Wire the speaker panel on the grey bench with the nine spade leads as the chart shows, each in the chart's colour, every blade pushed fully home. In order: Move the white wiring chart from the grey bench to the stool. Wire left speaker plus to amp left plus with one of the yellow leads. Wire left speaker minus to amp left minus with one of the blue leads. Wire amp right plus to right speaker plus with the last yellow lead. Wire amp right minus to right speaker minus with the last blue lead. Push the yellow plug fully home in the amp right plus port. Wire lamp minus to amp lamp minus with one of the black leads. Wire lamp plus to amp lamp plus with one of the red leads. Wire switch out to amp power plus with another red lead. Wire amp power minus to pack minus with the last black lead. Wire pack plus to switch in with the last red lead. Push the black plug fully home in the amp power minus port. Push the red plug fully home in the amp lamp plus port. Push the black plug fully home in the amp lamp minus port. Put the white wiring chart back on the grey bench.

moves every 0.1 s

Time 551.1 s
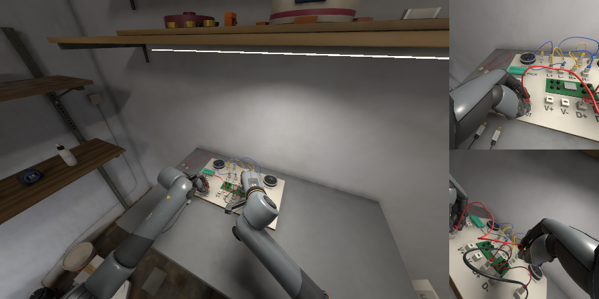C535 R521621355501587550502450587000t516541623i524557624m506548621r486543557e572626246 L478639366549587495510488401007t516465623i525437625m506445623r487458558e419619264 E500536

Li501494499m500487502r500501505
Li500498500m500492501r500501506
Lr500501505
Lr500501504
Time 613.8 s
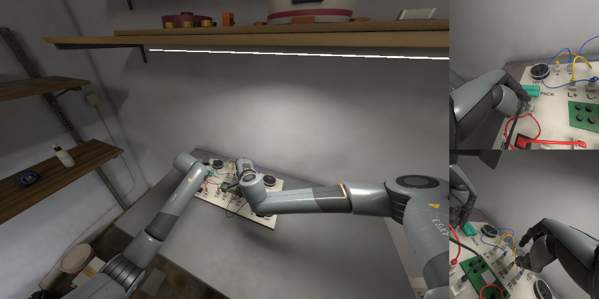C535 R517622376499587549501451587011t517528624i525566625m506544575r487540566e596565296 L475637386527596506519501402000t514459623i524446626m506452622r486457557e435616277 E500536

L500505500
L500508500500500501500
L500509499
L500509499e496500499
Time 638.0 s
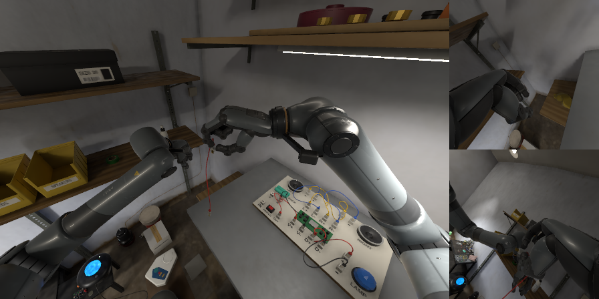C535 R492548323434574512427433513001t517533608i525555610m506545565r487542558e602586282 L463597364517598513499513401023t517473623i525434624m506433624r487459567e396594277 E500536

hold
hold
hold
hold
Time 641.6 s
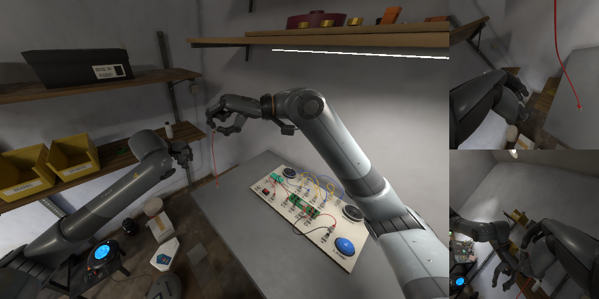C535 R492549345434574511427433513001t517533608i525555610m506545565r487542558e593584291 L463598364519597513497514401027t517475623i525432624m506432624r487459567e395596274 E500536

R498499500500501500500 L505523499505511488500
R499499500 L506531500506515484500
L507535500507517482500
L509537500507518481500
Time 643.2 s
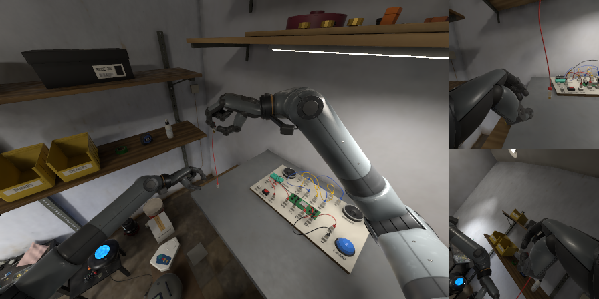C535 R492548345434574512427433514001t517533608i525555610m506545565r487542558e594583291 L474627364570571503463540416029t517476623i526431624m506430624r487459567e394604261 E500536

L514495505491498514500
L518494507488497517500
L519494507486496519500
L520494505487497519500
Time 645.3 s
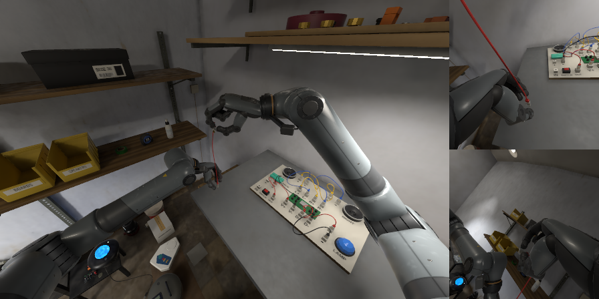C535 R492548345434574512427433514001t517533608i525555610m506545565r487542558e594583291 L490625361534592482461496408029t517476623i526431624m506431624r487459567e402596282 E500536

hold
Li500504500m500505500
Lt500496500i500504500m500505500
Lt500497500i500504500m500505500
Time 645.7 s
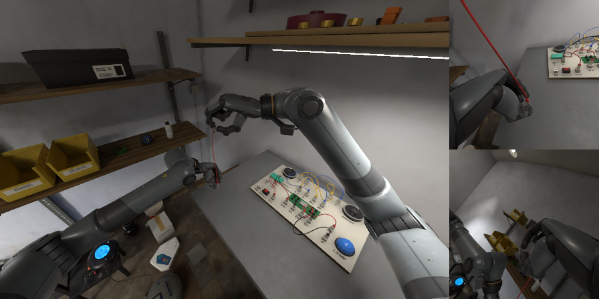C535 R492548345434574512427433514001t517533608i525555610m506545565r487542558e594583291 L490625361534592482461496408017t517470623i525436624m506437625r487459567e402596282 E500536

Lt500496500i500504500m500505500
Lt500496500i500504500m500505500
Lt500496500i500504500m500505500
Lt500496500i500504500m500505500
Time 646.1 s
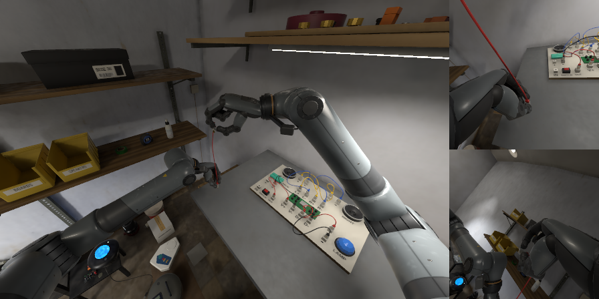C535 R492548345434574512427433514001t517533608i525555610m506545565r487542558e594583291 L490625361534592482461496408006t517465623i525441624m506444625r487459567e402596282 E500536

Lt500496500i500504500m500505500
Lt500496500i500505500m500504500
Lt500494498i500503499m500503498r500500499
Lt502484494i499507497m500506496r500500497
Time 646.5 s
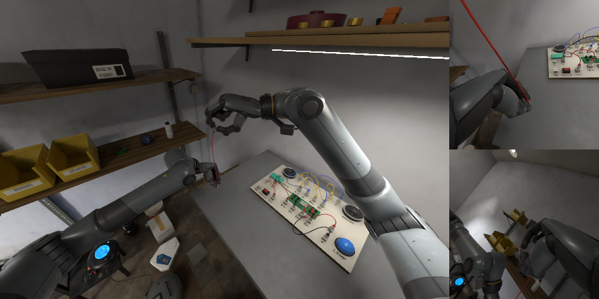C535 R492548345434574512427433514001t517533608i525555610m506545565r487542558e594583291 L490625361534592482461496408000t517462623i524443625m506449623r487459566e402596282 E500536

Lt503475488i499512494m500510494
Lt504476489i499514494m500509495r500500497
Li499516494m500508496r500500497
Li499517493r500500497
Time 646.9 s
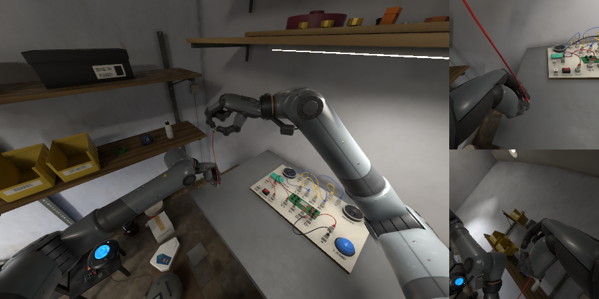C535 R492548345434574512427433514001t517533608i525555610m506545565r487542558e594583291 L490625361534592482461496408000t516458622i524442625m506453622r487459562e402596282 E500536

Lr500500497
Lt504478490m500507496r500500497
hold
R502503500 L498497500501499501500r500499497
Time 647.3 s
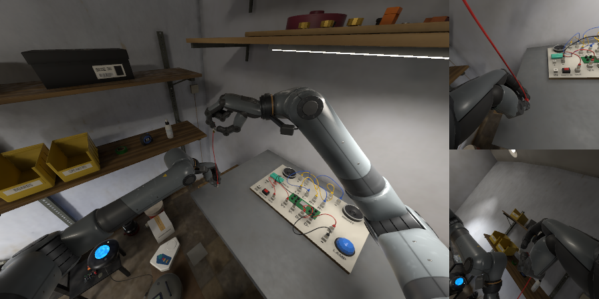C535 R492549345434574512427433514001t517533608i525555610m506545565r487542558e594583291 L490625361534592482462496408000t516459622i524442625m506453622r487459559e402596282 E500536

R504507500499501499500 L496492499502497502500
R508513502498502498500 L492485499502494503500
R512520503496503497500 L487479499503491504500i499517493r500499499
R516526504495505496500 L484472499505489505500
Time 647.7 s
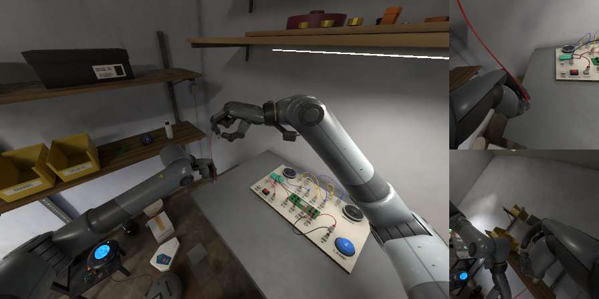C535 R496556346437577511425436519001t517533608i525555610m506545565r487542558e596585288 L486618361531595490472499404000t516459622i524443625m506453622r487458557e400595281 E500536

R519530504495506495500 L481467498505487507500
R520533504494505495500 L480465498505486508500t504476489i499515494
R520534505494505495500 L480464499505486507500
R519533506494506495500 L480465499506485507500
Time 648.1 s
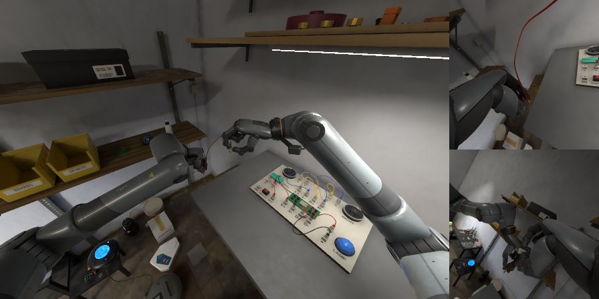C535 R505570348444582509423444531001t517533608i525555610m506545565r487542558e601588281 L477603361522598504492506400000t516458622i524442625m506453622r486457556e396590282 E500536

R518533506494506495500 L481465499506485508500e496483509
R513534505494505495500 L485465499505486508500
R507534505494505495500 L491465499505486507500
R498533505494506495500 L498465499505486507500
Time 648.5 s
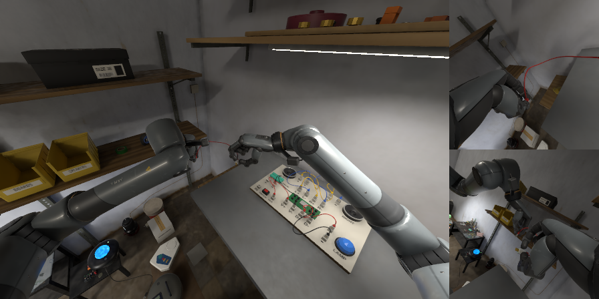C535 R510585351450586506423453542001t517533608i525555610m506545565r487542558e604590276 L471587361509598516513515402000t516458622i524442625m506453622r486457556e396583286 E500536

R491533506494506494500 L503465500505486508500
R487533505494506495500 L507465500505485508500
R485533505494506495500 L508466500505485508500
R485533505495506495500 L509467499505486508500e523470525
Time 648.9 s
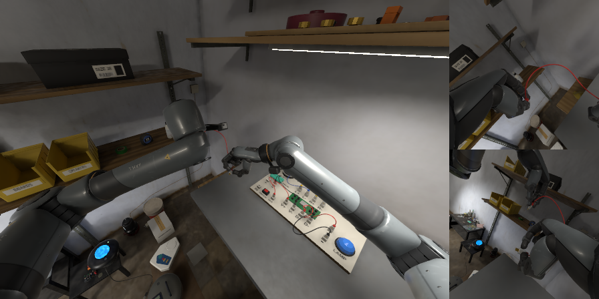C535 R504600353457590501423463553001t517533608i525555610m506545565r487542558e602592277 L473572361493597524532525409000t516458622i524442625m506453622r486457556e406575298 E500536

R485532505495505495500 L511467499505487507500e509439520
R486530504495505496500 L510469500505488506500e501419513
R487526503496505496500 L506471500505489506500e504418504
R490520502497504497500 L504478499503491504500e507439499
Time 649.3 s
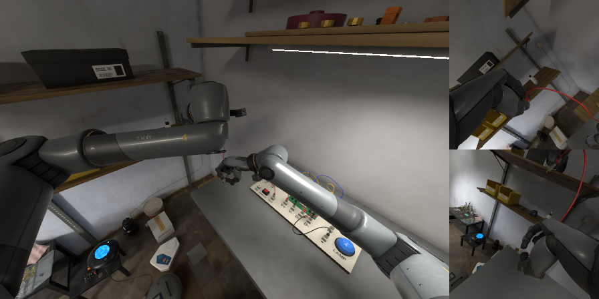C535 R499611354462593498425471560001t517533608i525555610m506545565r487542558e597596280 L475561361480594529543535417000t516458622i524442625m506453622r486457556e409546303 E500536

R493514502498503498500 L503484499502494502500e509460498
R496508501 L502491500501497501500e505480498
R499502501500500499500
R500500500
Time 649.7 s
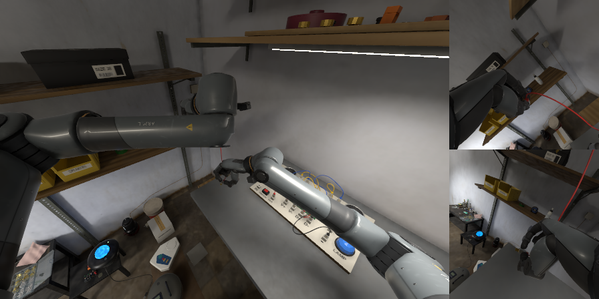C535 R497615355464593497426474562001t517533608i525555610m506545565r487542558e594597281 L476557361476592530548538421000t516458622i524442625m506453622r486457556e412535303 E500536

hold
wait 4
L500500499
hold
hold
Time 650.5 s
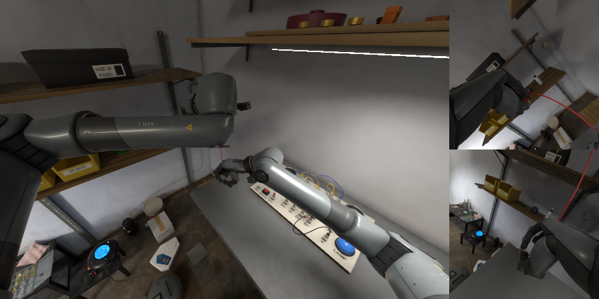C535 R498615355464593497426474562001t517533608i525555610m506545565r487542558e595597281 L476557361476593530548538420000t516458622i524442625m506453622r486457556e412535303 E500536

Rt501505498
Rt501503499i500498500m500499500
Rt501497507i501510511m500497513
Rt499480515i502532517m500511542r500499502
Rt499461514i504546512m500540555r500499505
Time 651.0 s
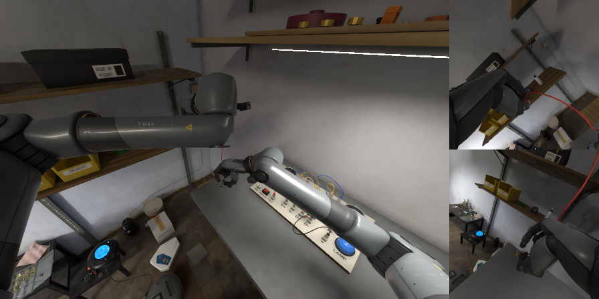C535 R498615355464593497426474562011t517527616i525568622m506542583r487542559e595597281 L476557361476593530548538420000t516458622i524442625m506453622r486457556e412535303 E500536

Rt500463507m500563542r500499505
Rr500500506
Rt501488498i501507498r500499504
Rm500509499
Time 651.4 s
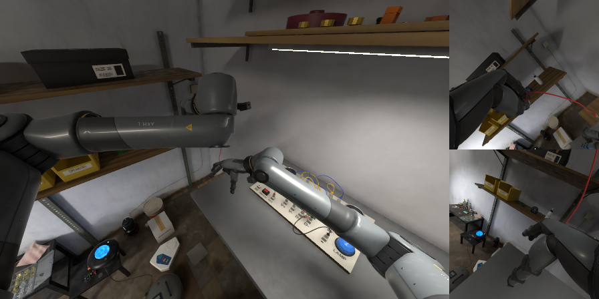C535 R498615355464593497426474562095t517490623i529601625m506603625r487541566e595597281 L476557361476593530547538420000t516458622i524442625m506453622r486457556e412535303 E500536

hold
hold
hold
hold
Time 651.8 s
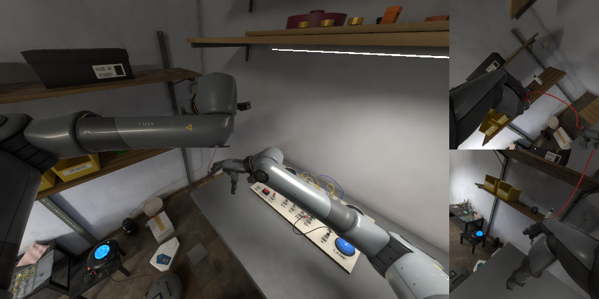C535 R498615355464593497426474562096t517487622i529605624m506607625r487540567e595597281 L476557361476593530547538420000t516458622i524442625m506453622r486457556e412535303 E500536

hold
hold
hold
R501501500500503502500
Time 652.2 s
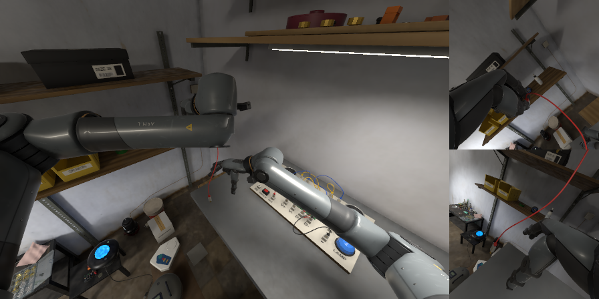C535 R498615355464593497426474562096t517487622i529605624m506607625r487540567e595597281 L476557361476593530547538420000t516458622i524442625m506453622r486457556e412535303 E500536

R503503499500507504500
R505506498500512506500
R507508497501516508500
R508510496501521511500
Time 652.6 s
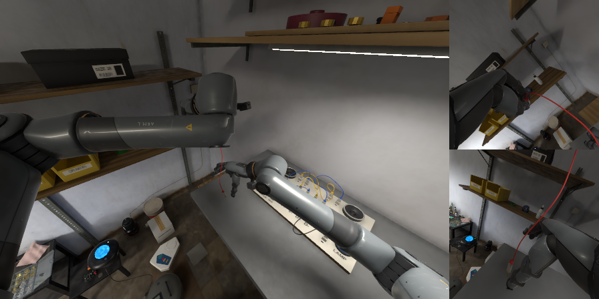C535 R499617355458591502437469571096t517487622i529605624m506607625r487540567e596603273 L476557361476593530547538420000t516458622i524442625m506453622r486457556e412535303 E500536

R509511496501524512500
R509512496502525513500
R509512496502525513500
R509512496501526513500
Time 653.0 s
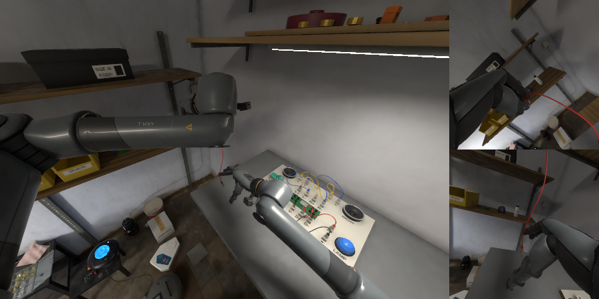C535 R503622354445580523476458588096t517487622i529605624m506607625r487540567e586619252 L476557361476593530548538420000t516458622i524442625m506453622r486457556e411535303 E500536

R508512497501526512500
R508512497501523511500
R506510497501519509500e455509462
R504508498501514507500e471503476
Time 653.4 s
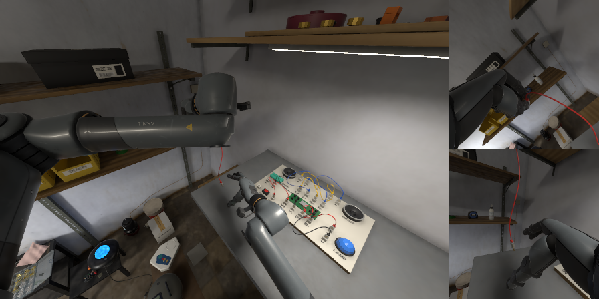C535 R507626353444571543514456589096t517487622i529605624m506607625r487540567e565628232 L476557361476593530548538420000t516458622i524442625m506453622r486457556e412535303 E500536

R503505499501509504500e481501485
R502503500500505502500e490501493
hold
R499501500500500500500
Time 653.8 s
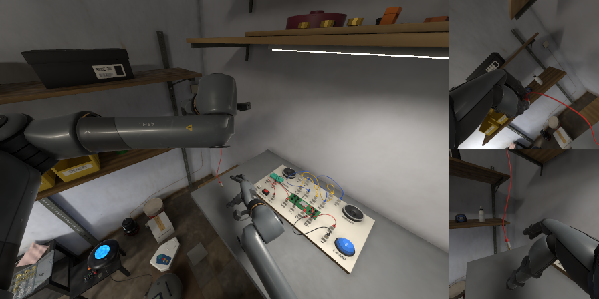C535 R508628353445568548523457587096t517487622i529605624m506607625r487540567e560629228 L476557361476593530547538420000t516458622i524442625m506453622r486457556e412535303 E500536

L500499500
hold
hold
hold
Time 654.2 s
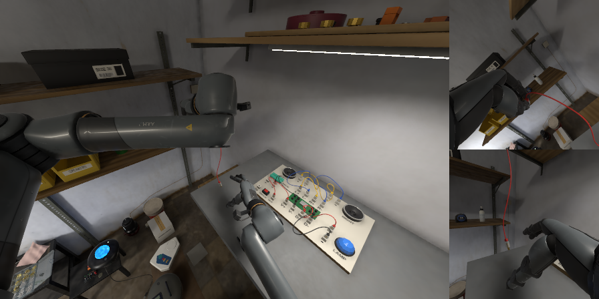C535 R507628353445568548523457587096t517487622i529605624m506607625r487540567e560629228 L476557361476593530548538420000t516458622i524442625m506453622r486457556e412535303 E500536

hold
hold
hold
hold
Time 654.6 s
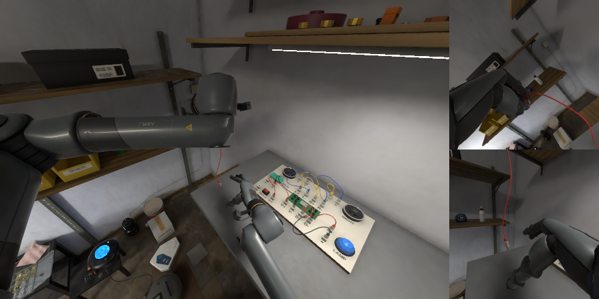C535 R507628353445568548523457587096t517487622i529605624m506607625r487540567e560629228 L476557361476593530547538420000t516458622i524442625m506453622r486457556e412535303 E500536

hold
hold
hold
hold
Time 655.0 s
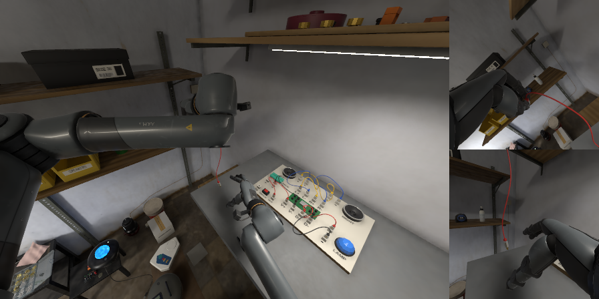C535 R507628353445568548523457587096t517487622i529605624m506607625r487540567e560629228 L476557361476593530547538420000t516458622i524442625m506453622r486457556e412535303 E500536

hold
hold
hold
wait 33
R499499501498502499500t499509502i500497501m500497500
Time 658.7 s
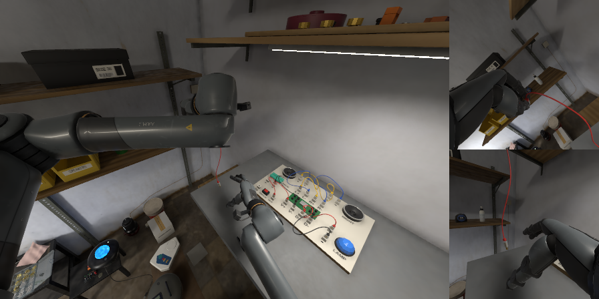C535 R507628353445568548523457587096t517487622i529605624m506607625r487540567e560629228 L476557361476593530547538420000t516458622i524442625m506453622r486457556e412535303 E500536

R499498502495505498500t499515502i499491501m500491500e495501507
R497497504492508497500t500517501i499489501m500488500e496501516
R496496505488512495500t500512500i499490500m500488500e497500526 L500500500
R495495508485515493500t500510500i499491500m500488500e493499537
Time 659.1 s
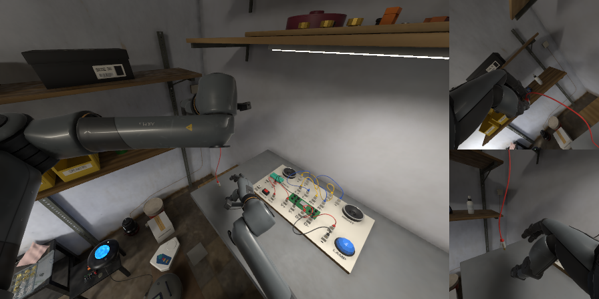C535 R507627355456578545534468589070t517506624i528592625m506593625r487540567e558629234 L476557361476593530548538420000t516458622i524442625m506453622r486457556e412535303 E500536

R495495509483517492500t500512500i499491500m500488500e489496547
R494495509482518491500t500515500i499491500m500488500e487492553
R494495509481518491500t500512500i499491500m500488500e485487556
R493496509483516492500t500508500i499490500m500488500e486484553
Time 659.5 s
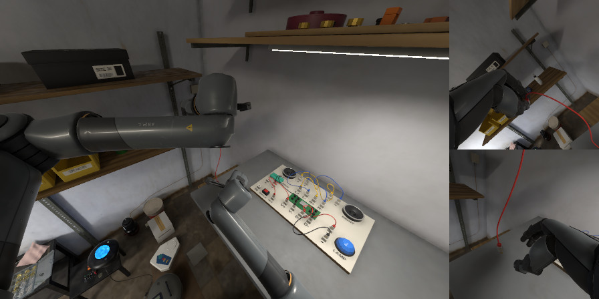C535 R505625358477592531554486583041t517521624i527580625m506577625r487540567e553626256 L476557361476593530547538420000t516458622i524442625m506453622r486457556e412535303 E500536

R490497508485514493500t500501500i499489500m500493500e487481548
R487499506489510495500t500502500i499493500m500495500e488482538
R484500505493506497500t500501499i500497499m500498499e486486524
R483502504497503498500t500506499i500497499m500496499r500500498e485491514
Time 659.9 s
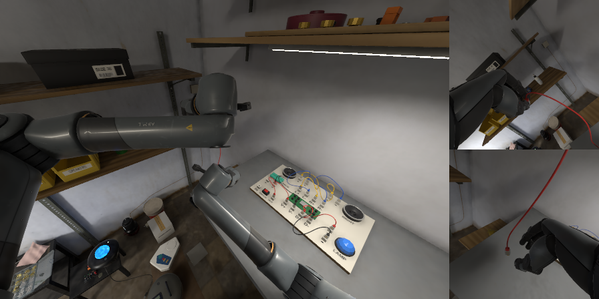C535 R499625361486597520564493576031t517524623i526571625m506571624r487540567e547619272 L476557361476593530547538420000t516458622i524442625m506453622r486457556e412535303 E500536

R483502503499501499500t500500499m500499500r500501500e488494508
R487502502t500503500i500496500m500498500r500500499e494496506
R492502501t500504500i500496500m500498500r500500497e500496505
R497501501r500500497
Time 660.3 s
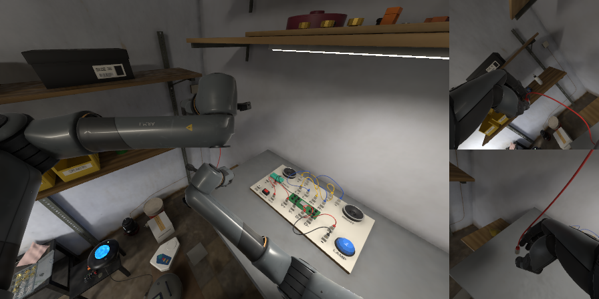C535 R494626362487597520565493576023t517528623i525567624m506568624r487540564e544617275 L476557361476593530547538420000t516458622i524442625m506453622r486457556e412535303 E500536

Rt500497500i500502500m500501500r500500502
hold
hold
hold
hold
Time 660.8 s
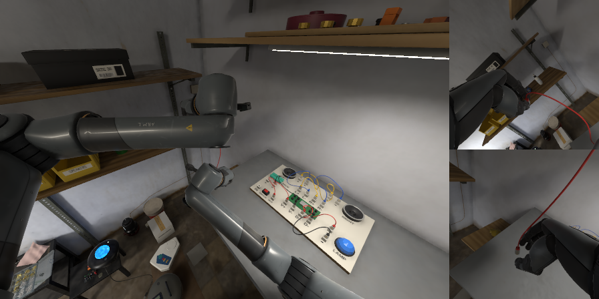C535 R494626362487597520565493576029t517524623i526569625m506569624r487540567e544616275 L476557361476593530547538420000t516458622i524442625m506453622r486457556e412535303 E500536

R499501501
R498501502
R497501502
hold
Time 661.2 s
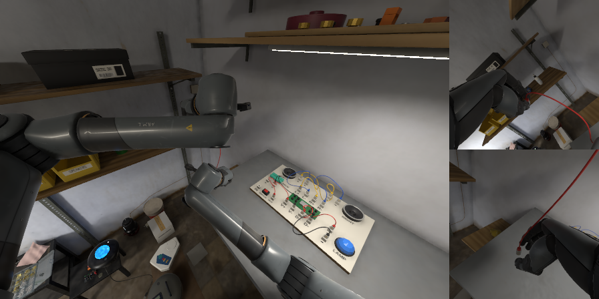C535 R494627362487597520565493576029t517524623i526569625m506569624r487540567e544616276 L476557361476593530547538420000t516458622i524442625m506453622r486457556e412535303 E500536

R499500501
hold
hold
hold
Rt500504500i500495500m500496500
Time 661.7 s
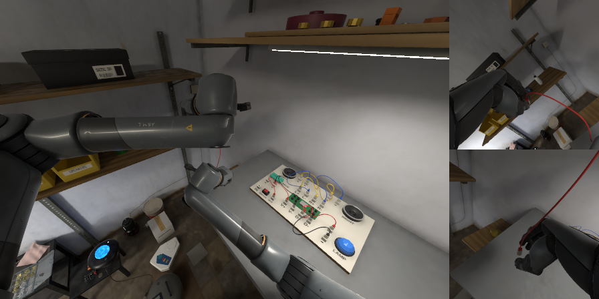C535 R493627363487597520565493576029t517524623i526569625m506569624r487540567e544616276 L476557361476593530547538420000t516458622i524442625m506453622r486457556e412535303 E500536

hold
Rt500504500i500495500m500496500
Rt500503500i500495500m500496500
Rt500503500i500495500m500496500
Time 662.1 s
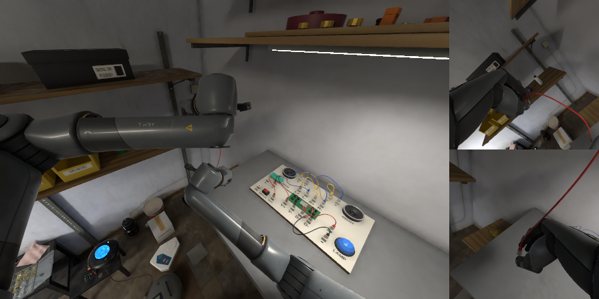C535 R493627363487597520565493576018t517529623i525562625m506564624r487540567e544616276 L476557361476593530547538420000t516458622i524442625m506453622r486457556e412535303 E500536

Ri500495500m500496500
Rt500503500i500495500m500496500
Rt500503500i500495500m500496500
Rt500503500i500495500m500496500
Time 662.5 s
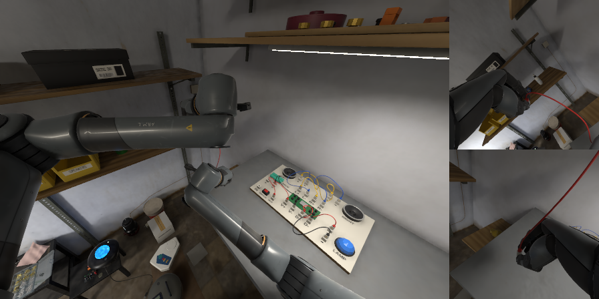C535 R493627363487597520565493576009t517532623i524556625m506559624r487540567e544616276 L476557361476593530547538420000t516458622i524442625m506453622r486457556e412535303 E500536

Rt500503500i499495500m500496500
Rt500503500m500496500
Rt500499500i500498499m500495500
Ri500499499m500495500
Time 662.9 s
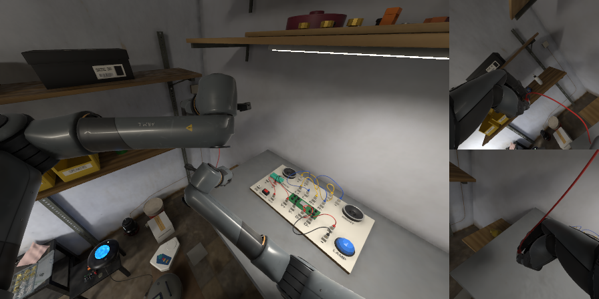C535 R493627363487597520565493576004t517532623i524553625m506553624r487540567e544616276 L476557361476593530547538420000t516458622i524442625m506453622r486457556e412535303 E500536

Rt501510497i499493498m500497498r500500499
Rt502522492i499489496m500494495r500500497
Rt503529489i499485494m500491494
Rt504524490i499483493m500493496r500500497
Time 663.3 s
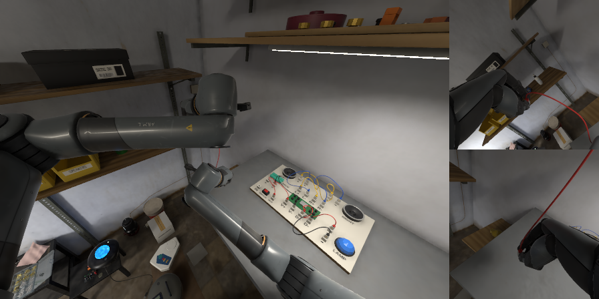C535 R493627363487597520565493576000t515539622i524554625m506548621r487540564e544616276 L476557361476593530547538420000t516458622i524442625m506453622r486457556e412535303 E500536

Ri498481492r500500497
Rt506522491i498479491m500494497r500500497
Rr500500497
Ri498479491r500500497
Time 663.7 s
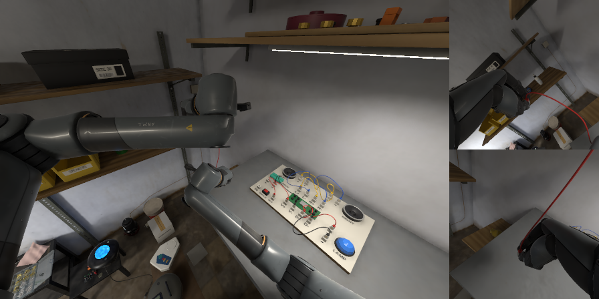C535 R493627363487597520565493576000t515539622i524553626m506547621r487540560e544616276 L476557361476593530547538420000t516458622i524442625m506453622r486457556e412535303 E500536

Rt507524490m500494497
Rr500501498
hold
hold
